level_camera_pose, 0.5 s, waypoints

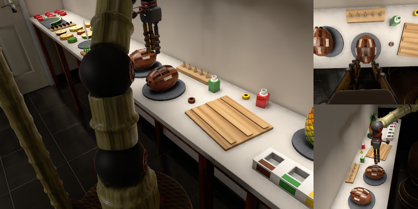R -58 432 1098, 0 100 2, 58 2 -81, 38. Base. Camera 1510, -6 55 83, 99 11 0
R486608525500600502558502419038 B500500500

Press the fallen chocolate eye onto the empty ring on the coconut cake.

R485606524500600501558501419069
